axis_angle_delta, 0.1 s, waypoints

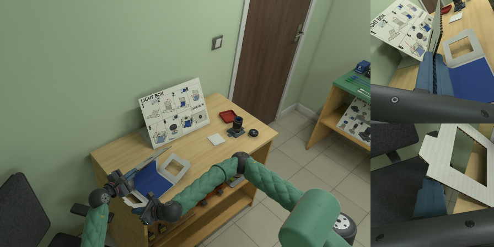R 655 348 64, 71 49 -51, 57 -82 1, 0. L 750 293 206, 39 -91 -14, -71 -19 -68, 2. Base. Camera -107 644 1285, 62 -44 -65, -55 -84 5

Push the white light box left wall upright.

right position: 1.3 -4.5 3.8; rotation: -0.74 -0.66 0.11 0.3; gripper: 0.3
left position: 0.0 0.0 -0.2; rotation: 0.80 0.43 -0.42 0.6; gripper: 0.0
base: 0.0 0.0 0.0
